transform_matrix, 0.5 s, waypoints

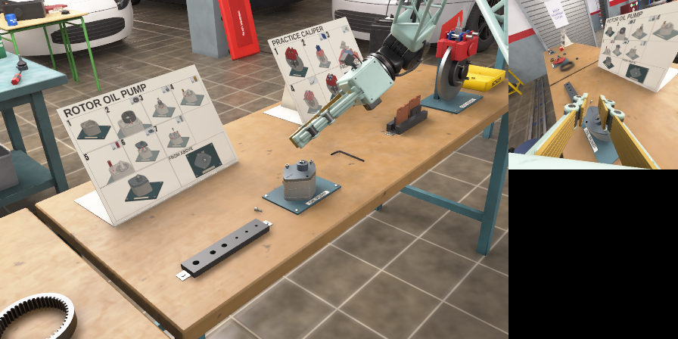R 783 -416 152, 28 81 -51, 77 -51 -39, 28. Base. Camera 60 378 644, 66 -58 -47, -68 -73 -6
matrix: 0.571 0.772 0.281 0.783 0.283 -0.506 0.815 -0.416 0.771 -0.386 -0.507 0.152; gripper: 0.028
base: 0.000 0.000 0.000

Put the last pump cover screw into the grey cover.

matrix: 0.835 0.549 -0.046 0.801 0.486 -0.694 0.532 -0.352 0.260 -0.467 -0.846 0.130
